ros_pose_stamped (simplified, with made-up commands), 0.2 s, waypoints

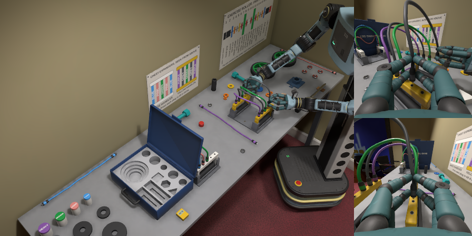R 533 -93 152, 68 74 2, 74 -68 2, 0, tips 18 -8 132, 19 8 130, -19 13 131, -19 -11 130. L 424 29 157, 99 -14 3, -14 -99 0, 1, tips 19 8 131, 19 -9 132, -19 -13 131, -19 11 130. Base. Camera 1042 1511 1447, -4 -73 -68, -100 6 0
right_pose: {position: {x: 0.5326, y: -0.0935, z: 0.1518}, orientation: {x: -0.636, y: -0.288, z: -0.658, w: 0.281}}
right_gripper: {position: 0.0004}
right_thumb: {thumb_x: 0.0179, thumb_y: -0.0082, thumb_z: 0.1316}
right_index: {index_x: 0.0186, index_y: 0.0084, index_z: 0.1304}
right_middle: {middle_x: -0.0186, middle_y: 0.0131, middle_z: 0.1306}
right_ring: {ring_x: -0.0186, ring_y: -0.0108, ring_z: 0.1302}
left_pose: {position: {x: 0.4238, y: 0.0293, z: 0.1573}, orientation: {x: 0.696, y: -0.048, z: 0.715, w: 0.049}}
left_gripper: {position: 0.0005}
left_thumb: {thumb_x: 0.0185, thumb_y: 0.0076, thumb_z: 0.1313}
left_index: {index_x: 0.0186, index_y: -0.0091, index_z: 0.1316}
left_middle: {middle_x: -0.0186, middle_y: -0.0129, middle_z: 0.1307}
left_ring: {ring_x: -0.0186, ring_y: 0.0109, ring_z: 0.1304}
base: {forward: 0.0000, left: 0.0000, turn_left: 0.000}

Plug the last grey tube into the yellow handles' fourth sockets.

right_pose: {position: {x: 0.5338, y: -0.0919, z: 0.1442}, orientation: {x: -0.630, y: -0.281, z: -0.665, w: 0.288}}
right_gripper: {position: 0.0000}
right_thumb: {thumb_x: 0.0184, thumb_y: 0.0201, thumb_z: 0.1131}
right_index: {index_x: 0.0186, index_y: -0.0278, index_z: 0.1041}
right_middle: {middle_x: -0.0186, middle_y: -0.0248, middle_z: 0.1047}
right_ring: {ring_x: -0.0186, ring_y: 0.0252, ring_z: 0.1046}
left_pose: {position: {x: 0.4241, y: 0.0309, z: 0.1500}, orientation: {x: 0.687, y: -0.048, z: 0.724, w: 0.049}}
left_gripper: {position: 0.0000}
left_thumb: {thumb_x: 0.0185, thumb_y: -0.0199, thumb_z: 0.1133}
left_index: {index_x: 0.0186, index_y: 0.0298, index_z: 0.1023}
left_middle: {middle_x: -0.0186, middle_y: 0.0253, middle_z: 0.1049}
left_ring: {ring_x: -0.0186, ring_y: -0.0260, ring_z: 0.1045}
base: {forward: 0.0000, left: 0.0001, turn_left: 0.000}
